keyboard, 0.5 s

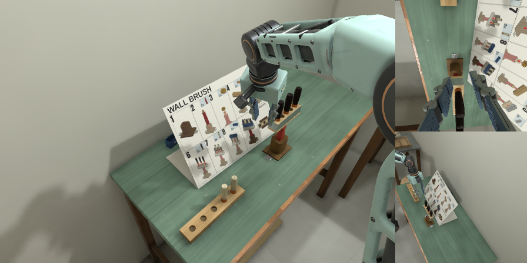R 167 496 580, 17 94 30, -85 -1 53, 36. Base. Camera 751, -3 69 73, 100 5 0

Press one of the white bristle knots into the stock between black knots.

> a62 f75 s72
